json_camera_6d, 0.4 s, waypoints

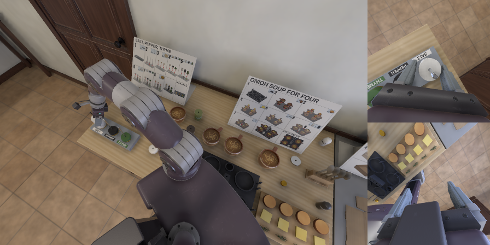R 435 404 363, 1 51 86, 57 70 -42, 94. L -470 -17 854, -39 59 71, -38 -80 46, 59. Base. Head 55 60. Camera 1690, 0 -50 -87
{"right": {"position": [0.435, 0.404, 0.363], "rotation": [0.820, -0.497, 0.286, 0.573, 0.705, -0.419], "gripper": 0.094}, "left": {"position": [-0.470, -0.017, 0.854], "rotation": [-0.837, 0.092, -0.539, -0.384, -0.801, 0.459], "gripper": 0.059}, "base": [0.000, 0.000, 0.000], "head": [0.961, 1.047]}

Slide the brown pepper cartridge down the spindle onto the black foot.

{"right": {"position": [0.436, 0.404, 0.363], "rotation": [0.820, -0.496, 0.287, 0.573, 0.705, -0.418], "gripper": 0.094}, "left": {"position": [-0.470, -0.021, 0.848], "rotation": [-0.837, 0.093, -0.540, -0.384, -0.802, 0.458], "gripper": 0.059}, "base": [0.000, 0.000, -0.001], "head": [0.959, 1.046]}
